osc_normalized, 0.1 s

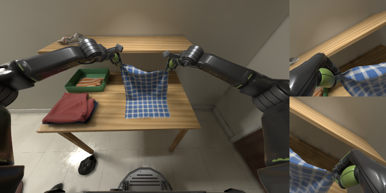R 656 -146 287, 30 18 -94, 95 -1 31, 0, tips 15 34 124, 22 47 124, 4 46 125, -12 47 122, -28 49 109. L 647 145 325, 35 -22 -91, -93 1 -36, 0, tips 15 -41 125, 17 -51 126, 4 -45 125, -13 -47 122, -27 -49 110. Base. Head 0 46. Camera 104 0 605, 69 0 -72, 0 -100 0

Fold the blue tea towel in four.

[0.033, 0.002, -0.053, 0.000, -0.008, 0.000, 1.00, 0.000, 0.000, 0.000, 0.000, 0.000, 0.000, 0.000, 0.000, 0.000, 0.000, 0.000, 0.000, 0.000, 0.000, 0.000, 0.023, 0.002, -0.051, -0.001, -0.030, 0.000, 1.00, 0.000, 0.000, 0.000, 0.000, 0.000, 0.000, 0.000, 0.000, 0.000, 0.000, 0.000, 0.000, 0.000, 0.000, 0.000, 0.000, 0.000, 0.000, 0.000, 0.000]
